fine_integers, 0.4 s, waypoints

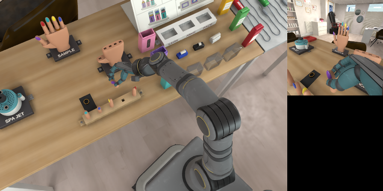R 534 10 128, 2 63 -77, 100 -7 -4, 15, tips 13 26 105, 18 54 105, 3 53 105. Base. Camera 177 239 1061, 24 -27 -93, -69 -73 3
53387,969,12750,-18993,-17401,-6417,1464,1282,2636,10473,1751,5397,10532,328,5324,10541,0,0,0

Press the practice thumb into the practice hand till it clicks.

63206,-1028,16481,-19207,-17536,-6367,8,1276,3048,10375,1743,5149,10467,337,5125,10462,15,-23,1
